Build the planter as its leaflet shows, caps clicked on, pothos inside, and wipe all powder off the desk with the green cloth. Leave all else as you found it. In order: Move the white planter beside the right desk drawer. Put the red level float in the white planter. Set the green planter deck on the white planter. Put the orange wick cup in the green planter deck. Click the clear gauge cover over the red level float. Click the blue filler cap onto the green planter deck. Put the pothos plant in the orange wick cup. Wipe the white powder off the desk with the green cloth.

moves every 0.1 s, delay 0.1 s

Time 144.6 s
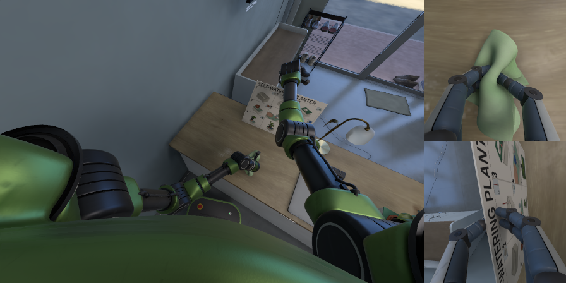C563 R619655411529596498448514415003t500492645i512509647m488514647e576608312 L567714325526584548582508443009t500509644i512486649m488480644e466652263 E511562

L457500505
L445500524
L440500533
L439500536
L438500537
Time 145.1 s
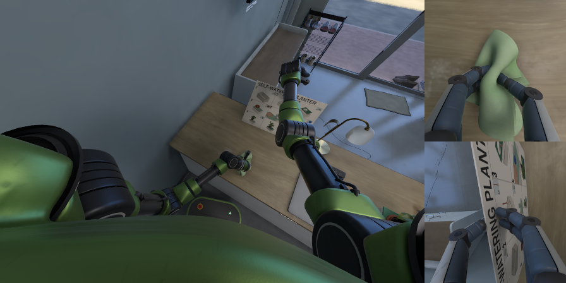C563 R619655411529596498448514415003t500492645i512509647m488514647e576608312 L551714328527584547581507442008t500509644i512486649m488480644e457654258 E511562

L438500537
L438500537
L438500537
L438500537
L438500537
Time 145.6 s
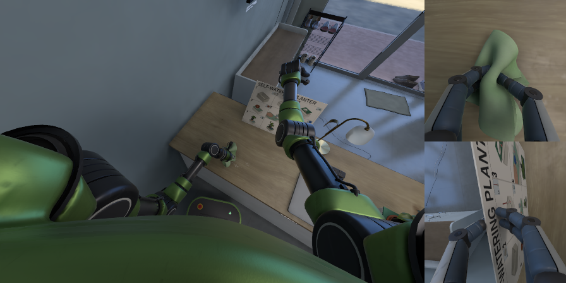C563 R619655411529596498448514415003t500492645i512509647m488514647e576608312 L530714341527584547581507442008t500509644i512486649m488480644e452654254 E511562

L439500535
L441500522
L448500506
L476500485
L508500470
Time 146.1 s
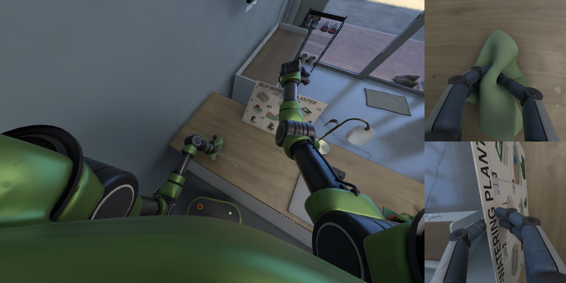C563 R619655411529596498448514415003t500492645i512509647m488514647e576608312 L506714352527584547581506442008t500509644i512486649m488480644e452654254 E511562

L536500463
L550500461
L556500461
L558500462
L559500462
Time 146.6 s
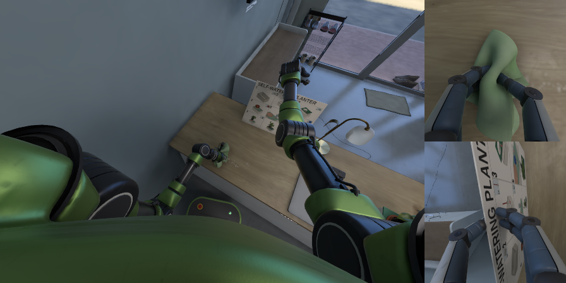C563 R619655411529596498448514415003t500492645i512509647m488514647e577608312 L520714339526584548582508443008t500509644i512486649m488480644e449654248 E511562

Rt500523486 L560500462
L560500462
L560499461
L559499460
L553500460
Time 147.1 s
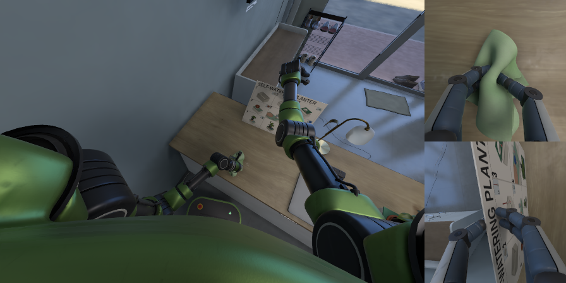C563 R619655411529596498448514415003t500492645i512509647m488514647e577608312 L543714324525584548582508443008t500509644i512486649m488480644e449654251 E511562

L527500464
L496500472
L466500491
L449500511
L442500526
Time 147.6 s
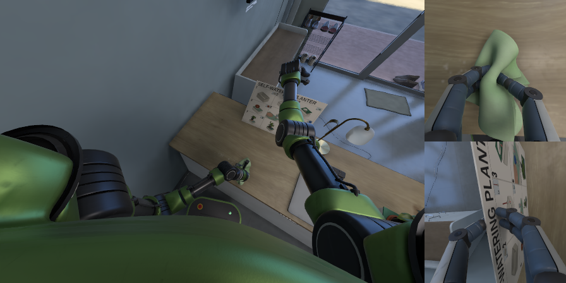C563 R619655411529596498448514415003t500492645i512509647m488514647e576608312 L548714314526584548582507443008t500509644i512486649m488480644e448654252 E511562

L440500534
L439500536
L438500537
L438500537
L439500537
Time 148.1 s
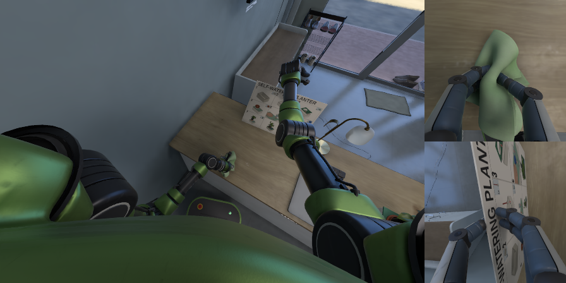C563 R619655411529596498448514415003t500492645i512509647m488514647e576608312 L525714327527584547581507442008t500509644i512486649m488480644e443653243 E511562

L439500537
L439499536
L442493534501499500500
L446486532501497500500
L448483533501490500500
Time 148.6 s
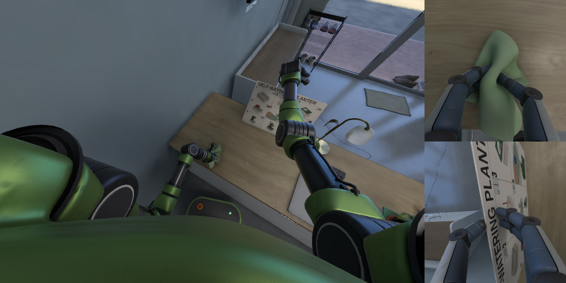C563 R619655411529596498448514415003t500492645i512509647m488514647e576608312 L502713340527584547582506442008t500509644i512486649m488480644e448653242 E511562

Rm500482492 L447484534501483500500
L444488535501477500500
L442489535502474500500
L441488535502473500500
L441485535502473500500i500527488m500507498
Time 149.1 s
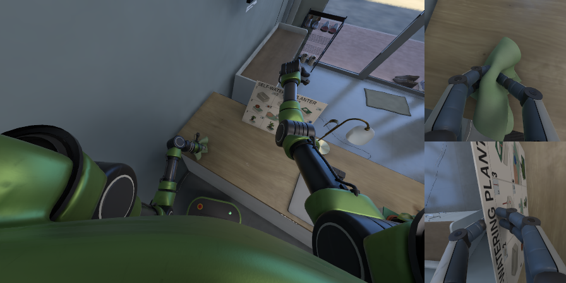C563 R619655411529596498448514415003t500492645i512509647m488514647e577608312 L481708354515583554593506464008t500508644i512486649m488480644e451653244 E511562

L447486532502476500500
L455489526502480500500
L469497517501486501500
L482504509501491501500
L492506503
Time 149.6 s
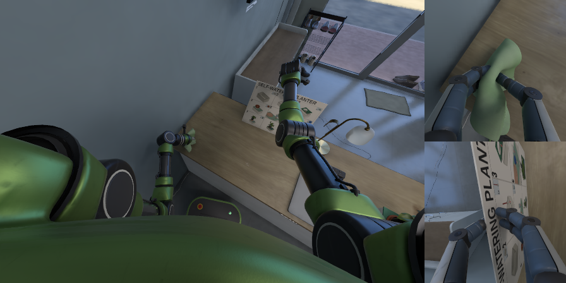C563 R619655411529596498448514415003t500492645i512509647m488514646e577608312 L463704365501582557599506490008t500508643i512486649m488479644e453654248 E511562

hold
hold
hold
hold
L510500496500501499500
L521500492500504499500
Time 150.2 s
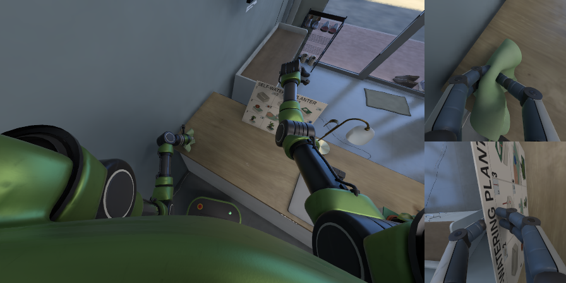C563 R619655411529596498448514415003t500492645i512509647m488514646e577608312 L461705366498582558600507494008t500508643i512486649m488479644e453654248 E511562

L539500486499507498500
L552499481500510498500
L562499477500512498500
L566499475500514498500
L567499475499515498500
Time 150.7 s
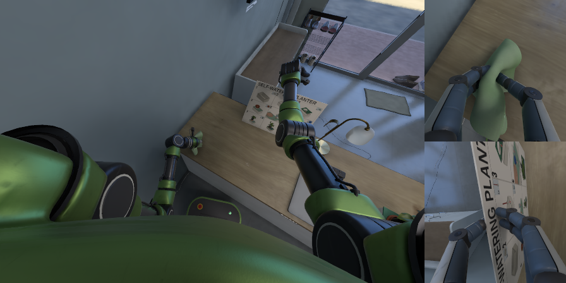C563 R619655411529596498448514415003t500492645i512509647m488514646e577608312 L478706360505582557598506483008t500508643i512486649m488479644e452653245 E511562

L568499476499516498500
L569498477499516499500
L569497478499516499500
L570496479499516500500
L570495480499516500500
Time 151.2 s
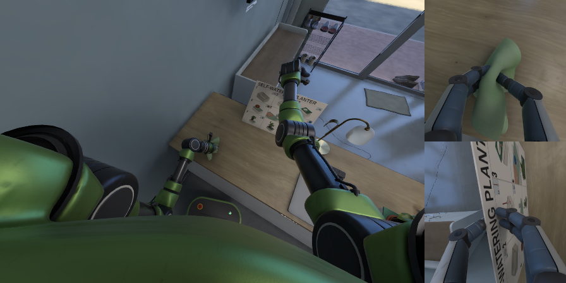C563 R619655411529596498448514415003t500492645i512509647m488514646e576608312 L505705351517582554593505463008t500508644i512486649m488480644e449653245 E511562

L570495479499516501500
L570493479499516501500
L569494477499515501500
L568494476499515501500
L564498474500514501500t500480489
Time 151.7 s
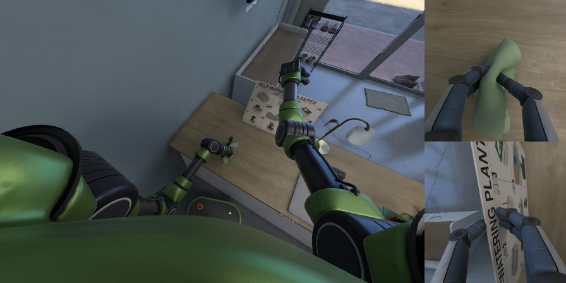C563 R619655411529596498448514415003t500492645i512509647m488514646e576608312 L533703343526583549583506445008t500508644i512486649m488480644e452654254 E511562

L557504475500512501500
L540513480500509500500
L523519488
L509522495
L503521498
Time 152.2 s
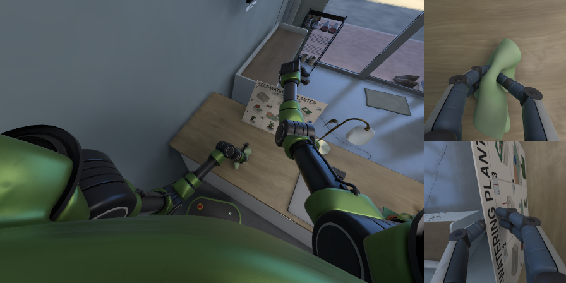C563 R619655411529596498448514415003t500492645i512509647m488514646e576608312 L551707335531584545576507435008t500508644i512486649m488480644e458653260 E511562

L500518499
L499515499
L499510499
hold
hold
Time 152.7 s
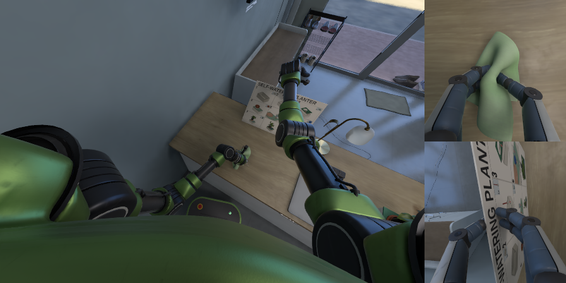C563 R619655411529596498448514415003t500492645i512509647m488514646e576608312 L551713335532583545575507435008t500508644i512486649m488480644e459653261 E511562

hold
L509502493
L519503486
L534503477
L545502470
L553502465
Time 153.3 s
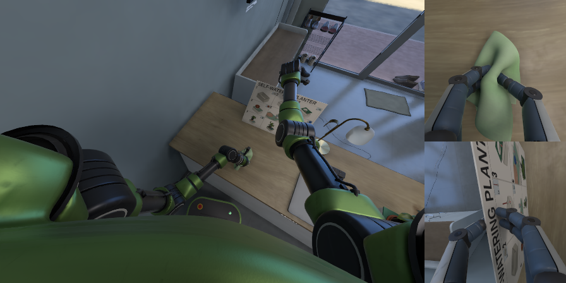C563 R619655411529596498448514415003t500492645i512509647m488514646e577608312 L554714333532583545576507435008t500508644i512486649m488480644e461653262 E511562

L551502465499501500500
L525502480
L493502498
L464502516
L451502523
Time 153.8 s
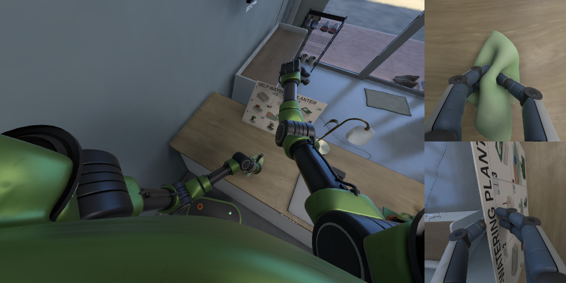C563 R619655411529596498448514415003t500492645i512509647m488514646e576608312 L570714323531584545575507435008t500508644i512486649m488480643e467652264 E511562

L459501519
L477501508
L505502492
L529501478
L543501470
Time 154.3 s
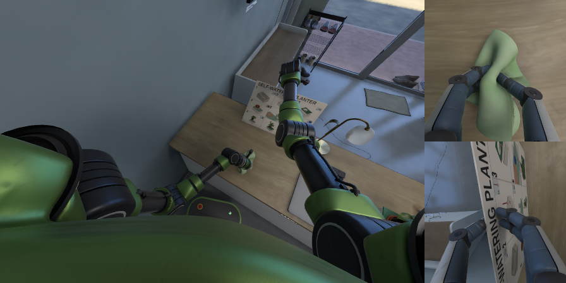C563 R619655411529596498448514415003t500492645i512509647m488514646e577608312 L558714329532584545575506434008t500508644i512486649m488480644e461653261 E511562

L542501469
L515501486
L483501506
L457501522
L448501527
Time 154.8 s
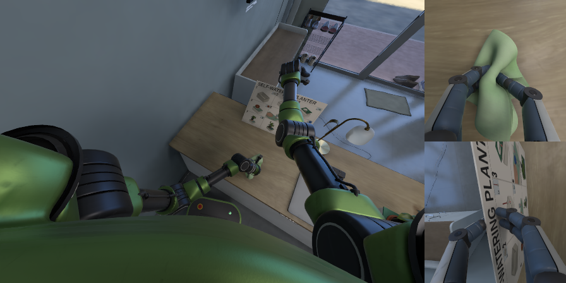C563 R619655411529596498448514415003t500492645i512509647m488514646e576608312 L568714322531584545575507434008t500508644i512486649m488480643e465652262 E511562

L464501517
L489501502
L518502485
L536502473
L539501471
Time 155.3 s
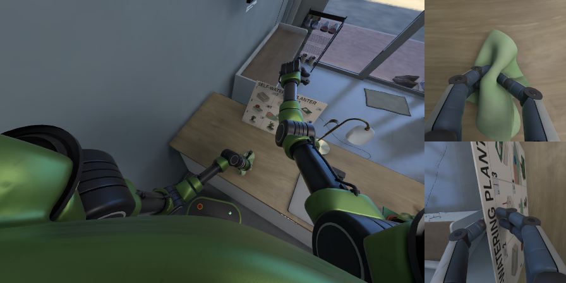C563 R619655411529596498448514415003t500492645i512509647m488514646e577608312 L558714327532584545575506434008t500508644i512486649m488480644e460653260 E511562

L530501476
L503501494
L476501511
L454501525
L444500531
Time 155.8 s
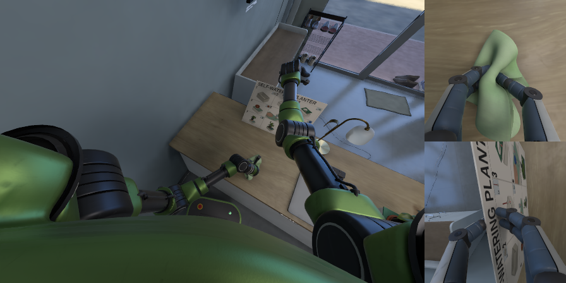C563 R619655411529596498448514415003t500492645i512509647m488514646e576608312 L567714320531584545575507434008t500508644i512486649m488480644e463653261 E511562

L444495531500500500500
L445490530500499500500
L444488529500495500500
L439489529500490499500
L434492528500486499500
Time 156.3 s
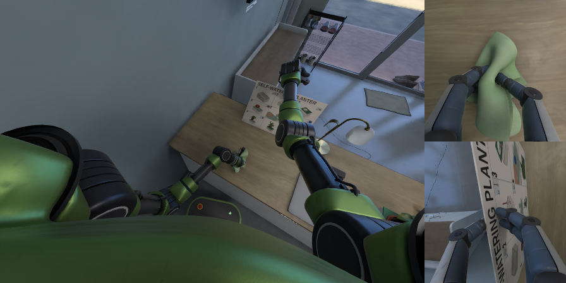C563 R619655411529596498448514415003t500492645i512509647m488514646e576608312 L545712333532584545576506435008t500508644i512486649m488480644e455654257 E511562

L431495526501485498500
L430496525501484499500
L430496524501484499500
L430494525501484500500
L431493526501484500500
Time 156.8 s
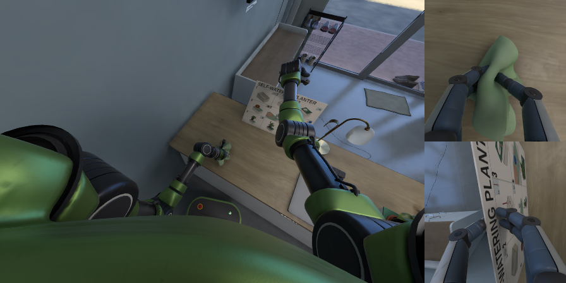C563 R619655411529596498448514415003t500492645i512509647m488514646e577608312 L518709343524583550587504451007t500508644i512486649m488480644e449654248 E511562

L431493527501484500500
L431493527501483501500
L432491528501483501500
L432490528501483502500
L432489529501484502500
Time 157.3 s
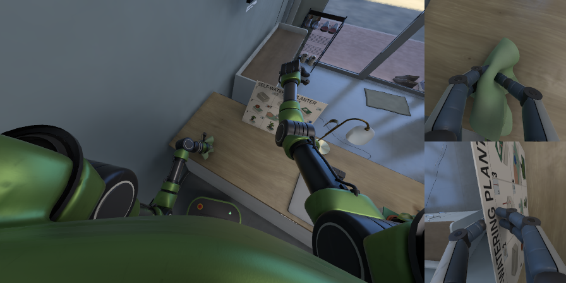C563 R619655411529596498448514415003t500492645i512509647m488514646e577608312 L491707354514582555595504470007t500507643i512486649m488479644e450653244 E511562

L433490528501484502500t500481490
L440492524501486502500
L450496518501488502500
L466502511500492501500
L480506505500495501500m500508498
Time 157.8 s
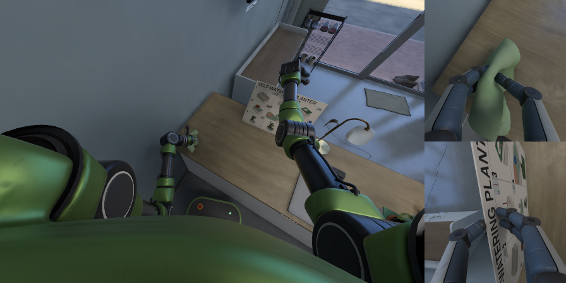C563 R619655411529596498448514415003t500492645i512509647m488514646e577608312 L466704364501582557599506489007t500507643i512486649m488479644e452654247 E511562

L491506502
hold
hold
L500500499500499500500
hold
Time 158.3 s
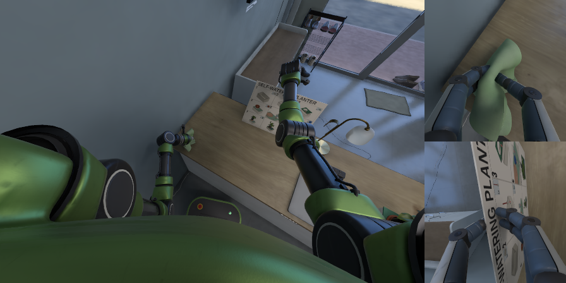C563 R619655411529596498448514415003t500492645i512509647m488514646e577608312 L461705366498582557600507493007t500507643i512486649m488479645e453654249 E511562

hold
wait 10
L500501499
L500507499
L500514499
L500517499
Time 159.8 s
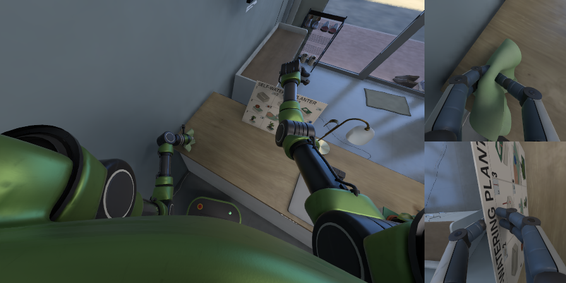C563 R619655411529596498448514415003t500492645i512509647m488514646e577608312 L461706366498582557600507494007t500507643i512486649m488479645e453654249 E511562

L500516499i500528487
L500511499
hold
hold
hold
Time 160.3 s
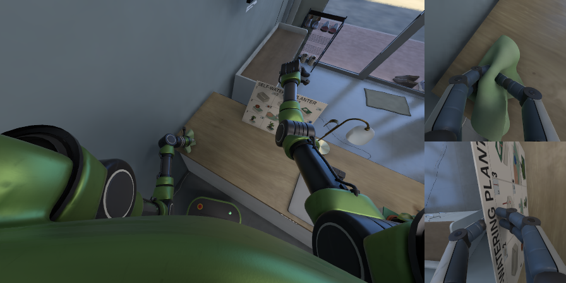C563 R619655411529596498448514415003t500492645i512509647m488514646e577608312 L461712366498582557600507494007t500507643i512486649m488479645e452654249 E511562

hold
Lt500484492i500525489m500508498
Lt500497497i500512493m500503499
Lt500513502i500495497m500498502
Lt500520502i500489497m500495502
Lt500519502i500488498m500495502
Lt500513501i500490499
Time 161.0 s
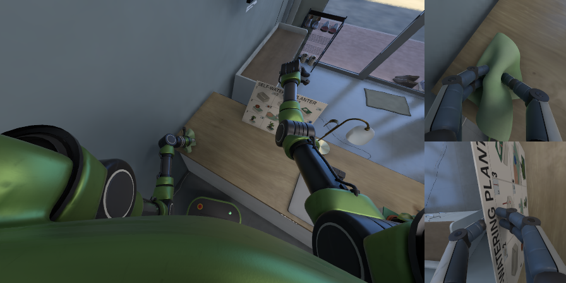C563 R619655411529596498448514415003t500492645i512509647m488514646e577608312 L461712366498582557600507494027t500522645i512479647m488476646e452654249 E511562

Lt500504500i500496500m500499500
Lt500499500
Rt500522487i500492498m500481492 Li500501501
Li500501500
Li500501500
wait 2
R495496492501500499500 L500489500
R491490484500500500500 L500476499
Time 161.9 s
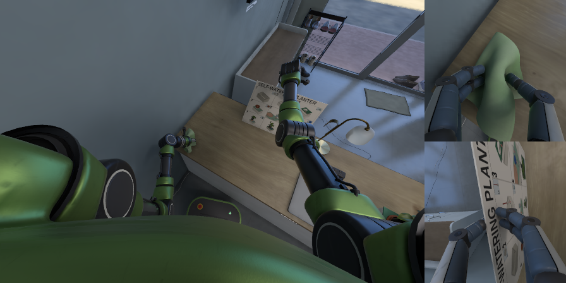C563 R619655411529596498448514415003t500492645i512509647m488514646e577608312 L461712366498582557600507494036t500527645i512474647m488474647e452654249 E511562

R486483476499500501500 L500457497
R483479470498501501500 L499443494
R479479464497501502500i500490496 L499434489
R476483459496500502500 L498433484
R472488453495500503500i500488495 L498441482
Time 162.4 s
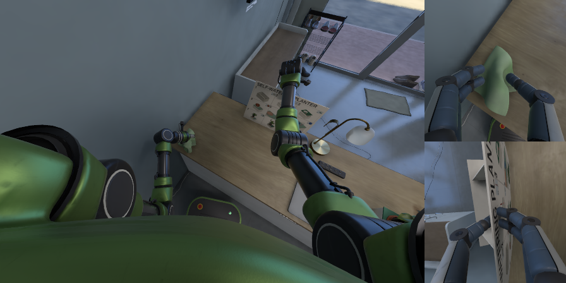C563 R613649401527596495448511415000t500495643i512510647m488511646e574616306 L461693364498582557600507494036t500527645i512474647m488474647e453654247 E511562

R470492449495500503500 L498453483
R468496446494500504500t500516491i500486495 L499467487
R468498445494500504500 L499478491
R468499445494501504500 L499488494
R468499445494501503500 L499494497
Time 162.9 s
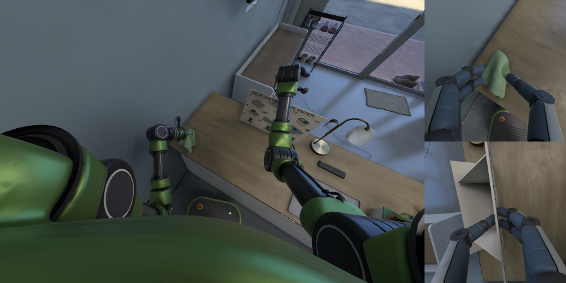C563 R602647382523597489448503415000t500496642i512510648m488511646e569629296 L460677359498582557600507494036t500527645i512474647m488474647e453653245 E511562

R468498445494501503500
R468498445494500503500
R468498445494500504500
R468499446493500504500i500486493
R468499446493500504500
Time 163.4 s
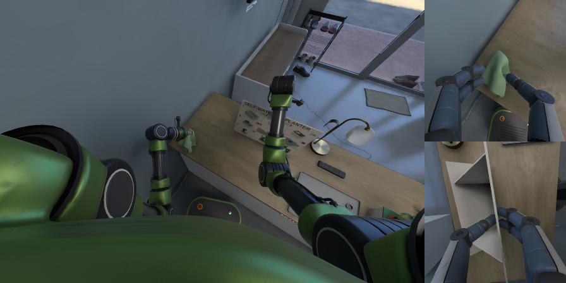C563 R591647363520597483448496415000t500496643i512510648m488511646e565638284 L460677358498582557600507494036t500527645i512474647m488474647e453653245 E511562

R469499447494500504500
R473499454495500503500
R479499462
R486499474497501501500t500515492
R493501486
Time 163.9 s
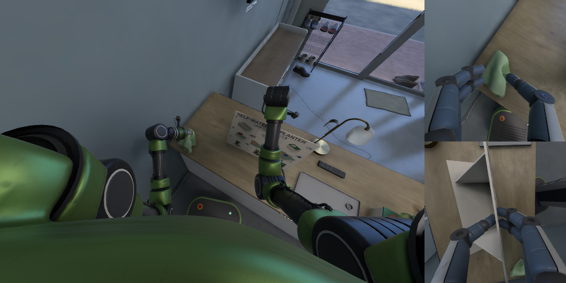C563 R579647343515596476448488415000t500496643i512510647m488511646e561644274 L460677358498582557600507494036t500527645i512474647m488474647e453653245 E511562

R501503501
R509505513
R514506522
R517507526
R518508527
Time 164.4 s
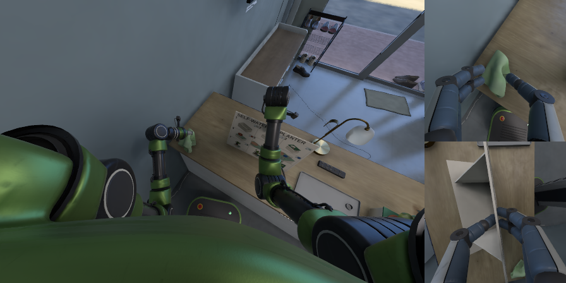C563 R581649345515596474447486416000t500496643i512510647m488511646e561644274 L460677359498582557600507494036t500527645i512474647m488474647e453653245 E511562

R519509528i500484493m500484492
R518511527
R518513526
R516514524
R514515521
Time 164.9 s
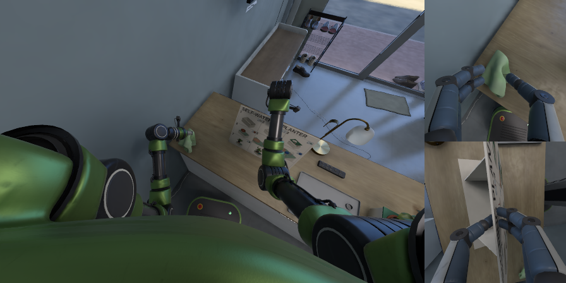C563 R588653357515595474447486416000t500495643i512509647m488511646e564640281 L460677358498582557600507494036t500527645i512474647m488474647e453653245 E511562

R512514516
R509513511
R505510506
hold
hold
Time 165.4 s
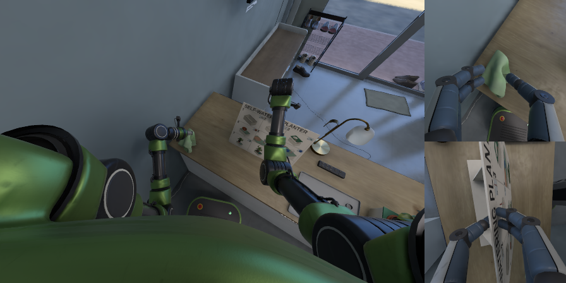C563 R592656364515596475447486416000t500494643i512508647m488510645e566637285 L460677358498582557600507494036t500527645i512474647m488474647e453653245 E511562

hold
hold
R502504501t500509496i500493497m500493497
R506504506t500501500i500499500m500499500
R508504510t500499500i500502500m500501500
R509503512t500498500i500503500m500503500
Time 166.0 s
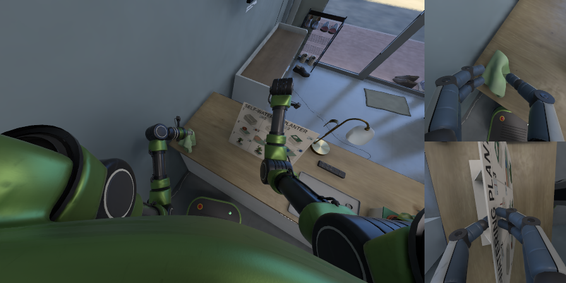C563 R593657365515596475447486416001t500492644i512509647m488511646e567637286 L460677358498582557600507494036t500527645i512474647m488474647e453653245 E511562

R507501509t500497499i500504500m500504500
Rt500492500i500509500m500508500
Rt500482501i500517500m500516501
Rm500515501
Rm500509501
